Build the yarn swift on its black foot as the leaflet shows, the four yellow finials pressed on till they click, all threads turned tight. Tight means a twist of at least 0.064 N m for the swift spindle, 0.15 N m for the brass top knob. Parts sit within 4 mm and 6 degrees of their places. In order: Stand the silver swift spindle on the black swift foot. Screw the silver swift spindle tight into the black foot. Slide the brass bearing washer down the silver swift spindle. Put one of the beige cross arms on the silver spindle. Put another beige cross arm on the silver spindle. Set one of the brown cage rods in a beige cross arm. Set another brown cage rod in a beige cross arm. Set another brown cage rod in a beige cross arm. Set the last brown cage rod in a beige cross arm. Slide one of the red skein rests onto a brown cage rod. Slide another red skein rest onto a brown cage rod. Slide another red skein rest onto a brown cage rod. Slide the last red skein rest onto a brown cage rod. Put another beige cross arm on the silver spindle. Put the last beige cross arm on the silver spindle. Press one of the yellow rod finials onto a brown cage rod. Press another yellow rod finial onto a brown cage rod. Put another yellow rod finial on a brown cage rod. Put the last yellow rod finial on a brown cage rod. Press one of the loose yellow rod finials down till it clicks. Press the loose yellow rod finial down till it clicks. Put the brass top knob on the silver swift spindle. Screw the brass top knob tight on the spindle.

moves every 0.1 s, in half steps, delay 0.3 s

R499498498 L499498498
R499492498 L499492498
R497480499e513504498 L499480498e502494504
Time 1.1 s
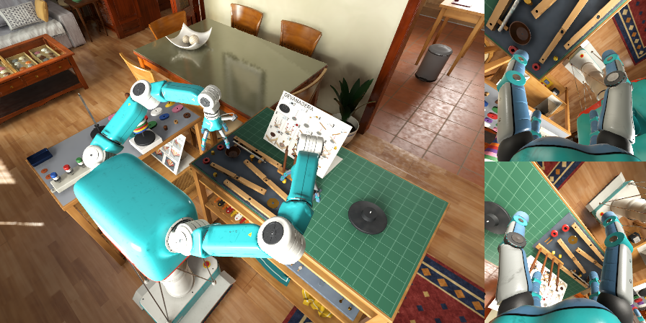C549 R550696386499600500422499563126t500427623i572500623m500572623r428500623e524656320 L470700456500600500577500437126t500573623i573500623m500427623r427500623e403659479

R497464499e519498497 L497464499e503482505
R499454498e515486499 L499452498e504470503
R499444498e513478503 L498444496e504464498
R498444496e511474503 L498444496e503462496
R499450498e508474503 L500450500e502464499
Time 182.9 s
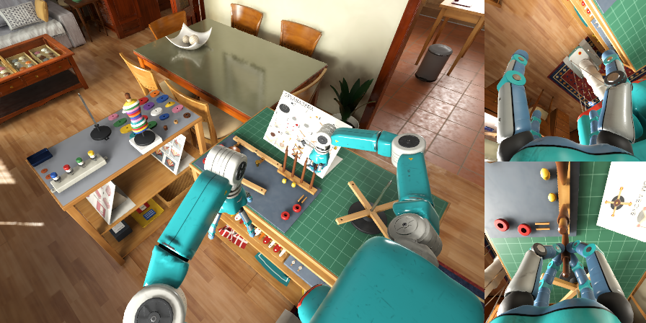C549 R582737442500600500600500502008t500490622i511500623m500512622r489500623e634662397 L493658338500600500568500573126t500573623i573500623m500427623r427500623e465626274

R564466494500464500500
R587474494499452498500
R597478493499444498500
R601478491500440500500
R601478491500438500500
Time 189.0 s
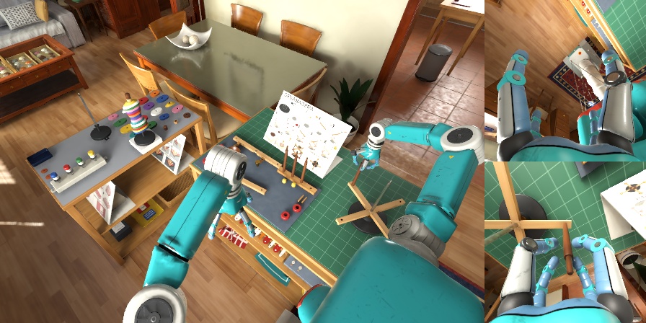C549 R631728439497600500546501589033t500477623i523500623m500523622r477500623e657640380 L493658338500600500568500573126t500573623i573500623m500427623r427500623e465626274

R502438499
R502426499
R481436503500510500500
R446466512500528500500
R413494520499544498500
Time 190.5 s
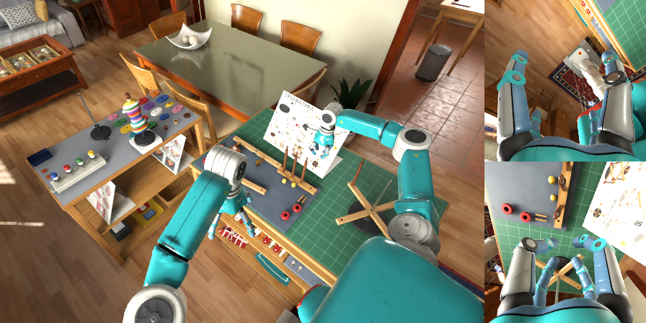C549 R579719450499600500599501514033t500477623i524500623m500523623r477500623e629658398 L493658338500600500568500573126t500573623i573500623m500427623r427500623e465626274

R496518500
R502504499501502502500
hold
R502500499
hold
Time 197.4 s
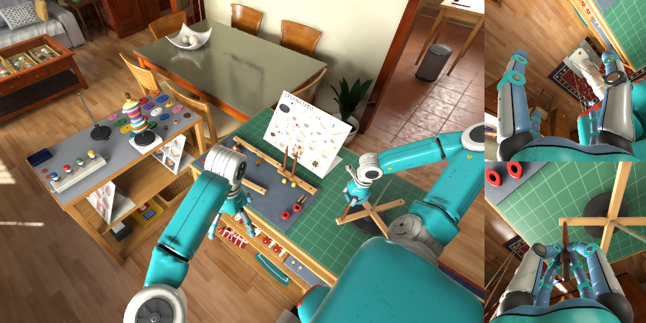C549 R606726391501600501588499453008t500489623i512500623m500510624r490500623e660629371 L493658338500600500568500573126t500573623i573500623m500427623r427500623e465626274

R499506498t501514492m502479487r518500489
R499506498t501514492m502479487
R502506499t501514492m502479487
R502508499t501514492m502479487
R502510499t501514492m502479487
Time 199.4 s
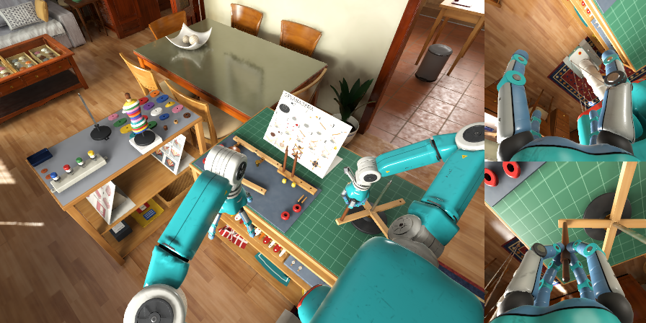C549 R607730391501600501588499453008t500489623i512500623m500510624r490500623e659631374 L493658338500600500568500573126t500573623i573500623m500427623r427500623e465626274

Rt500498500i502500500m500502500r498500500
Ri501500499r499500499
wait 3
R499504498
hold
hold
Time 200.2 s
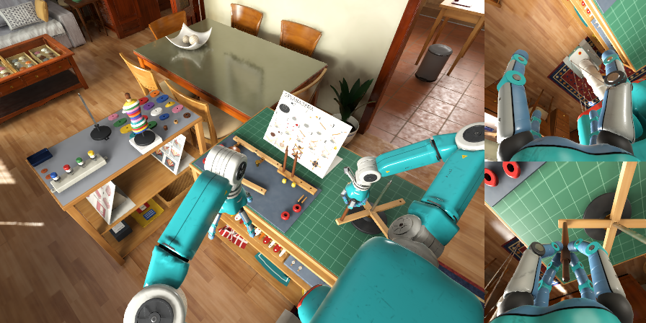C549 R607730391501600501588499453014t500486624i515500623m500513624r488500623e659631374 L493658338500600500568500573126t500573623i573500623m500427623r427500623e465626274

R502502499
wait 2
Rt500492499i508500500m500509499r491500500
Rt500490499i511500500m500511499r489500500
Rt500492500i508500501
hold
Ri501500500
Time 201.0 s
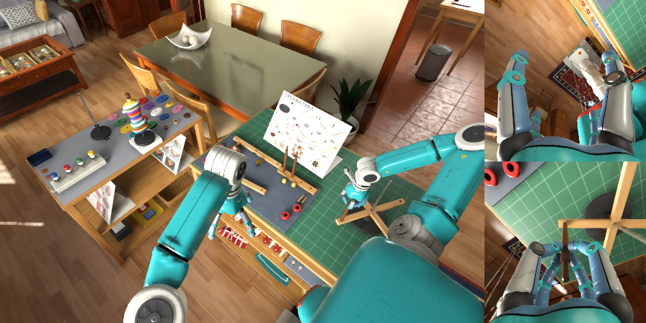C549 R606730391501600501588499453017t500484623i516500623m500514624r486500623e659632374 L493658338500600500568500573126t500573623i573500623m500427623r427500623e465626274

hold
R502486499
R502458499r499500500
R499434498
R497422499
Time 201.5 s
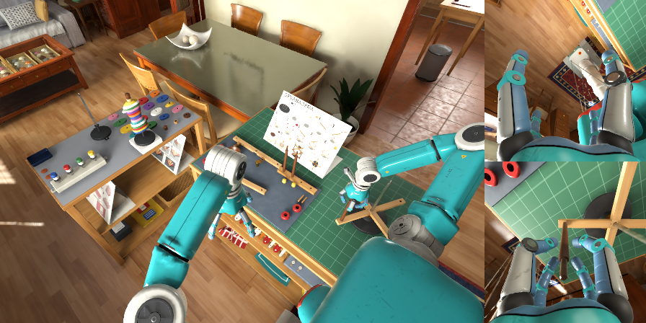C549 R606730391501600501588499453034t500476623i524500623m500524623r477500623e659631373 L493658338500600500568500573126t500573623i573500623m500427623r427500623e465626274

R486436521500512500500
R465468559500534500500
R445496589498548501500
R436510603498556501500
R434514604501558502500
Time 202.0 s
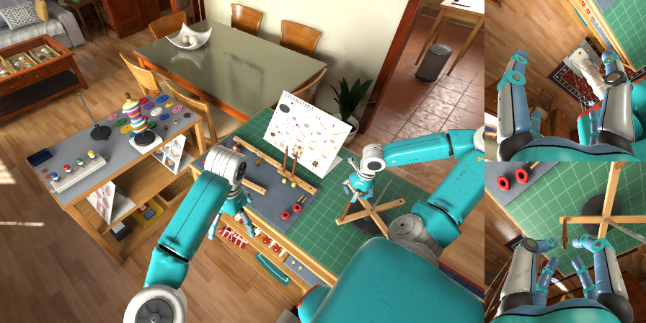C549 R605714393501600502586500450034t500476623i524500623m500524623r476500623e661624367 L493658338500600501568500573126t500573623i573500623m500427623r427500623e465626274

R434514604503558501500
R436512603503558501500e428574566
R434514604501558502500e419562557
R434514604501558502500
R434516604503558501500
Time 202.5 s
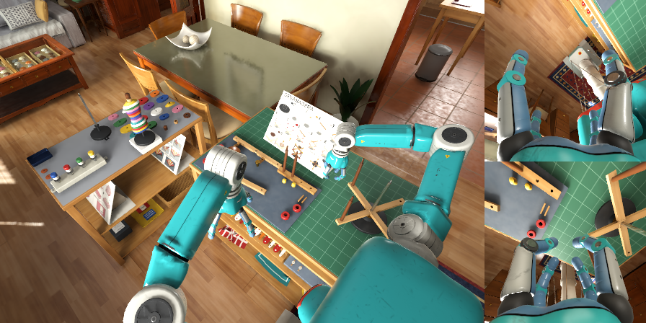C549 R588715419501600500551499414034t500476623i524500623m500524623r476500623e650646387 L493658338500600501568500573126t500573623i573500623m500427623r427500623e465626274

R439514599503554501500
R446514591503548501500
R453518576502542499500
R469530550502528499500
R484536526504514500500
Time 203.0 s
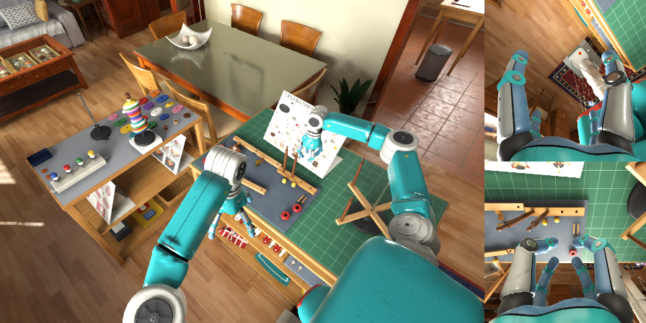C549 R569718447500600499499499400034t500476623i524500623m500524623r476500623e623661400 L493658338500600501568500573126t500573623i573500623m500427623r427500623e465626274

R499522512504506500500
hold
R502502499
hold
hold
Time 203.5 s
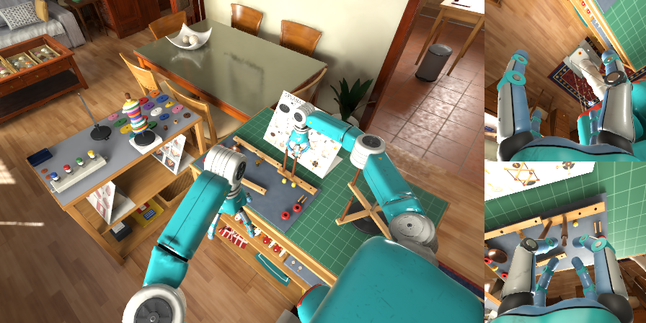C549 R562725459500600500476500403034t500476623i524500623m500524623r476500623e604667401 L493658338500600500568500573126t500573623i573500623m500427623r427500623e465626274

R502500499
hold
hold
R503518501
R505538502
R505544502498498501500
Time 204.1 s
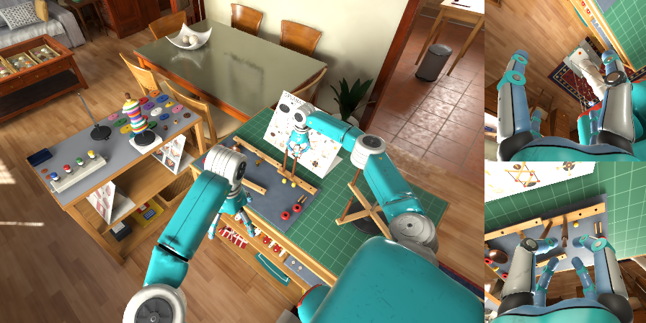C549 R562725459500600500476501403034t500476623i524500623m500524623r476500623e605667401 L493658338500600500568500573126t500573623i573500623m500427623r427500623e465626274

R507540501
R504536500
R502530499
R502524499
R502520499
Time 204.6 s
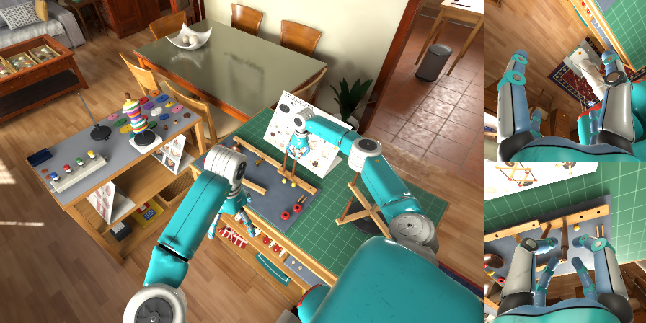C549 R563733460500600499477499403034t500476623i524500623m500524623r476500623e603671401 L493658338500600500568500573126t500573623i573500623m500427623r427500623e465626274

R502514499
R502510499
hold
hold
hold
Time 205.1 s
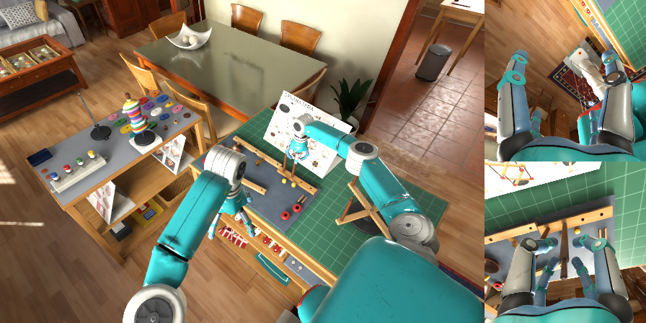C549 R563739460500600500477500403034t500476623i524500623m500524623r476500623e601674400 L493658338500600500568500573126t500573623i573500623m500427623r427500623e465626274

Rt500506500i496500500m500495500r504500500
hold
Rt500506500i496500500m500495500r504500500
Rt500506500i495500500m500495500r504500500
Rt500506500m500495500r504500500
Rt500506500i495500500m500495500r504500500
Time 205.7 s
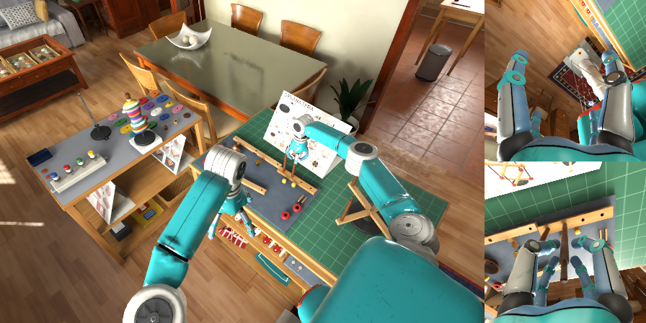C549 R563740460500600500477500403024t500482623i520500623m500520623r479500623e601674400 L493658338500600500568500573126t500573623i573500623m500427623r427500623e465626274

Rt500506500i495500500m500495500r505500500
Rt500506500i495500500m500495500r505500500
Rt500501500i495500500m500499500r505500500
Rt500500499i495500500r505500500
Ri495500500r500500499
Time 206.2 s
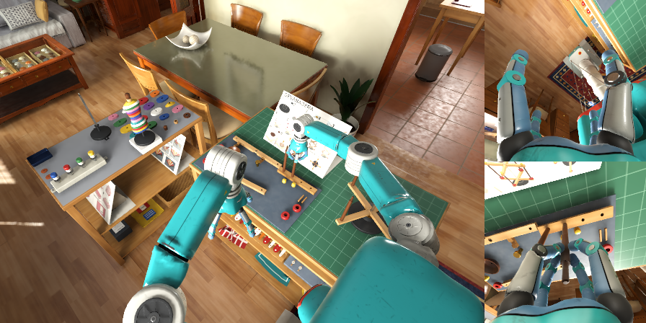C549 R563740460500600500477500403012t500490624i515500623m500514624r485500623e601674400 L493658338500600500568500573126t500573623i573500623m500427623r427500623e465626274

Rt500502499i498500500m500497499r502500499
Rt500508496i492500495m500490495r509500495
Rt500511494i487500492m500484492r516500492
R501488497t500511494i487500491m500484491r516500491
R504462498t500510495i487500493r516500492
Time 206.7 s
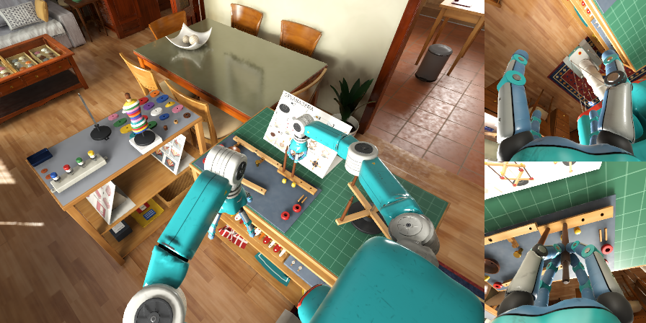C549 R563740460500600500477500403011t500490624i511500624m500515624r486500623e601674400 L493658338500600500568500573126t500573623i573500623m500427623r427500623e465626274

R520446494500492500500i488500493r515500492
R545448483500480500500
R577454474500470500500
R599456469501462502500i487500492m499483491r516500491
R611456466500456500500t500511494i485500491m499482490r518500490
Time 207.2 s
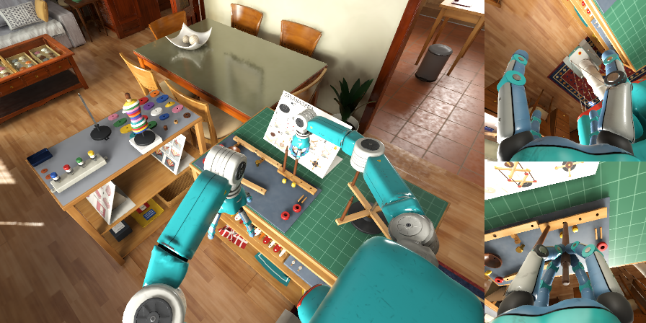C549 R565731459500600500481500402009t500492623i509500623m500513623r488500623e605670401 L493658338500600500568500573126t500573623i573500623m500427623r427500623e465626274

R613456462500452500500t500513492i483500489m499480488r520500488
R607458463498454501500i482500489m499479488r521500488
R600462467497460499500m499479488
R581470474499468498500t500511494i485500491m499482490r518500490
R560478481500474500500t500509495i488500493m499485492r515500492
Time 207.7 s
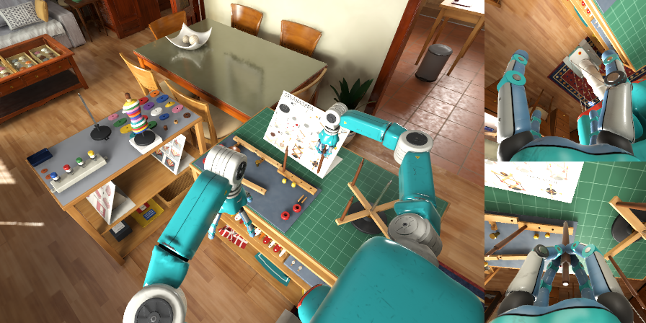C549 R593719451500600501520501402008t500492623i509500622m500513623r488500623e636658396 L493658338500600500568500573126t500573623i573500623m500427623r427500623e465626274

R537488488500484500500m499484492
R515496494m499484492
Ri488501493m499484491
Ri488501493m499484491r515501492
Ri488501493m499484491
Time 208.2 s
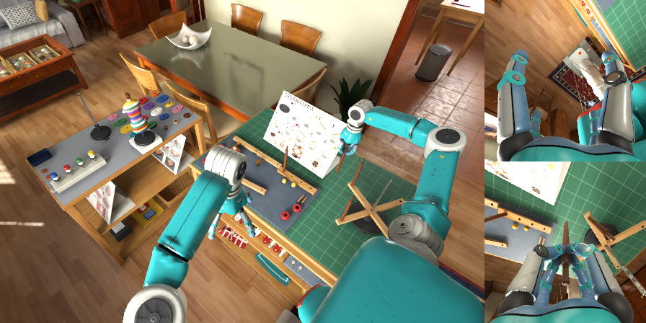C549 R610712446500600500543500410008t500492623i509500622m500514623r488500623e650647387 L493658338500600500568500573126t500573623i573500623m500427623r427500623e465626274

Ri488501493m499484491 B496500500
Ri488501493m499484491r515501491 B484500500
Ri488501493m499484491r515501491 B469500501
Ri488501493m498484491r515501491 B457500501
R512496492501500502500i488501493m498484491r515501492 B452500501
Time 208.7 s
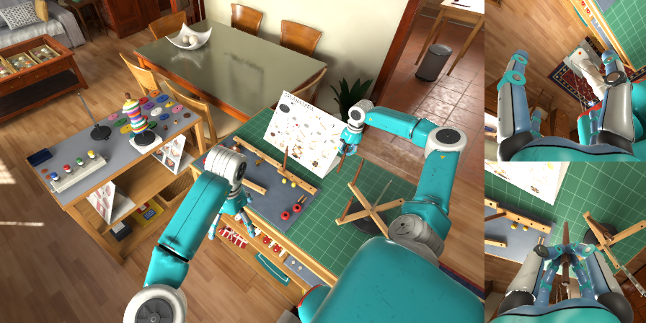C549 R610713445500600500543500410008t500492623i509500622m500514623r488500623e651646387 L493658338500600500568500573126t500573623i573500623m500427623r427500623e465626274

R504500498i488501493m498484491r515501492 B452500502
Rt499509495i488501493m498484491r515501492 B459500502
Ri488501493m498484491r516501491 B472500502
Ri488501493m498484491r516501491 B488500502
Ri488501493m498484491r516501491
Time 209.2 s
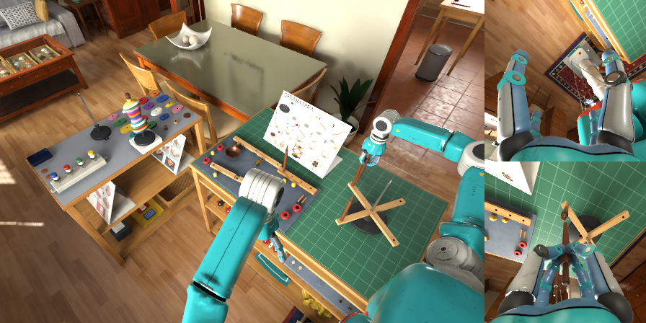C549 R629712429500600500543500410008t500492623i509500622m500514623r488500623e667646372 L512657321500600501568500573126t500573623i573500623m500427623r427500623e482626259

Ri488501493m498484491r516501491
Ri488501493m498484491r516501491
Ri488501493m498484491r516501491
R504500495i488501493m498484491r516501491
Ri488502493m498483491r516501491
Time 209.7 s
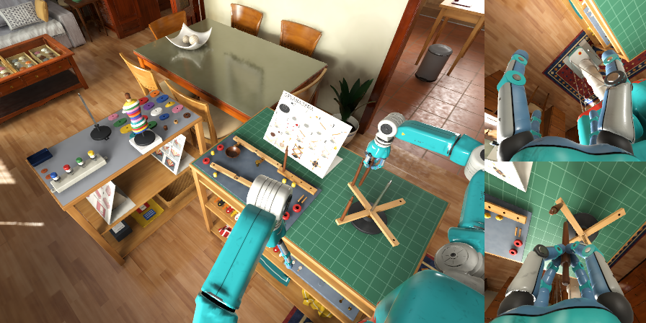C549 R631712426500600500543500410008t500492623i509500622m500514623r488500623e672646367 L514658318500600500568500574126t500573623i573500623m500427623r427500623e487626254

Ri488502493m498483491r516502491
Ri488502493m498483491r516502491
Rt499508496i488502494m498483491r516502492
R507502496500498500500t499508496i488502494m498483491r516502492
R523504493500492500500i488502493m498483491r516502491
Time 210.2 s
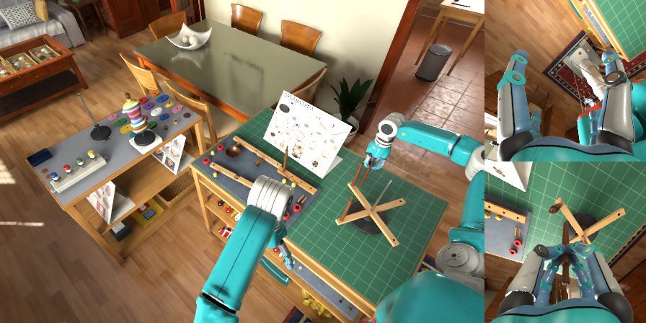C549 R631712426500600500543500410008t500492623i509500622m500514623r488500623e672646367 L514658318500600500568500574126t500573623i573500623m500427623r427500623e487626253

R545506483500484500500t499509495i488502493m498483491r516502491
R569508476500474500500t499509495i488502493m498484491r516502491
R584508470500468500500t499509495i488502493m498483491r516502491
R594510468500464500500t499508495i488502493m498483491r516502491
R600512467500462500500t499508496i488502493m498483491r516502491
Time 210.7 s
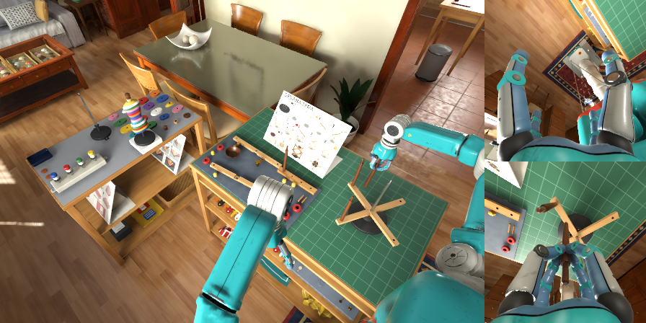C549 R638713424500600500551500414009t500491623i509500623m500513623r488500623e674644365 L514658318500600500568500574126t500573623i573500623m500427623r427500623e487626254

R604512467500462500500t499508496i488502493m498483491r516502491
R602512468500462500500t499508496i489502493m497483491r517502491
R594512468500464500500t499509495i489502493m497483491r517502490
R580518472500468500500t499508495i489502493m497483491r517502490
R552528482500480500500t499508496i488502494m497483491r517502491
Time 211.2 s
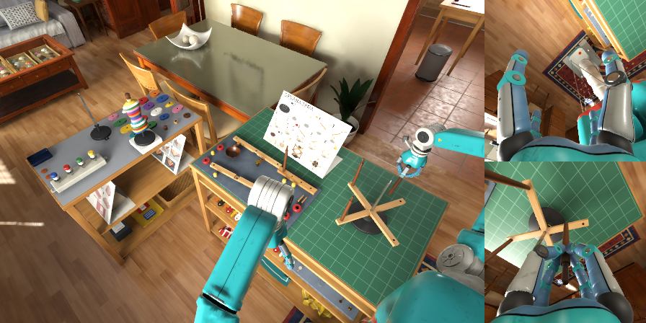C549 R664715416500600500577500436009t500491623i509500623m500513623r488500623e680630354 L515658318500600500568500574126t500573623i573500623m500427623r427500623e487626254

R525534492499490498500t499508496i488502494m497483491r516502491
R508524498t499508496i488502494m497483491r516502491
Rt499508496i488502494m497483491r517502491
Rt499508496i488502493m497483491r517502491
Rt499508496i488502493m497483491r517502491
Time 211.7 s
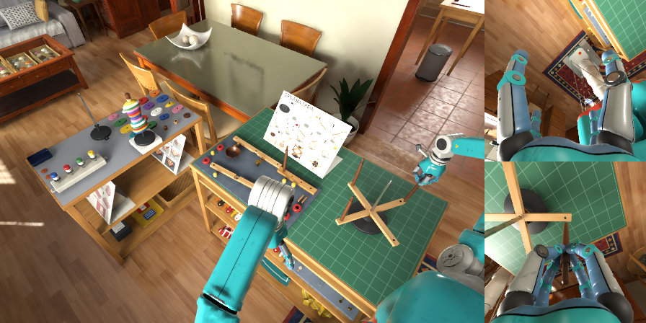C549 R679722411500600500588500453009t500491623i510500623m500513623r488500623e681627351 L515658318500600500568500574126t500573623i573500623m500427623r427500623e487626254

Rt499508495i488502493m497483491r517502490
Rt499508495i489502493m497483491r517502490
Rt499508496i489502493m497483491r517502490
Rt499508496i489502493m497483491r517502490
Rt499508496i489502494m497483491r517502490
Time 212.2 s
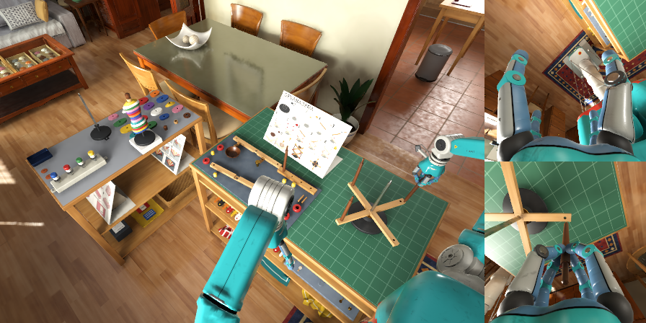C549 R679722411500600500588500453009t500491623i509500623m500513623r488500623e681628352 L515658318500600500568500574126t500573623i573500623m500427623r427500623e487626254

R499506503t499508496i489502494m497483491r517502491
R497508508t499508496i489502494m497483491r517502490
R497508511498500501500t499508496i489502494m497483491r517502490
R497508511t499508496i489502494m497483491r517502490
R494508510498500501500t499508496i489502494m497483491r517502490
